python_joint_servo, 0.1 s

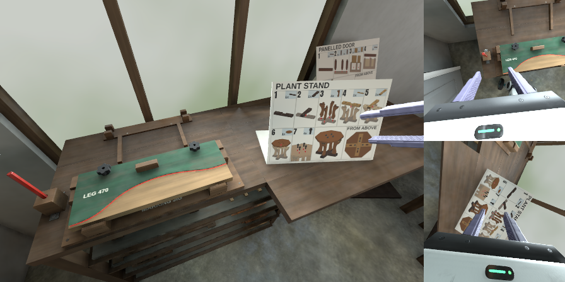R joints 16 63 11 122 73 -80 83, 502 -345 270, 68 26 -69, 53 47 71, 55. L joints 71 111 -46 121 -73 97 41, 290 475 294, 20 0 -98, 42 -90 9, 80. Torso joints 376. Base. Head 6 46. Camera 150 8 547, 69 7 -72, 10 -100 0
right.servo_j([0.271, 1.101, 0.185, 2.136, 1.278, -1.393, 1.453])
right.gripper.move(0.055)
left.servo_j([1.231, 1.938, -0.796, 2.112, -1.269, 1.697, 0.712])
left.gripper.move(0.080)
torso.move(0.376)
base.move(0.000, 0.000, 0.000)
head.move(0.100, 0.800)

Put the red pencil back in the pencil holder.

finish()
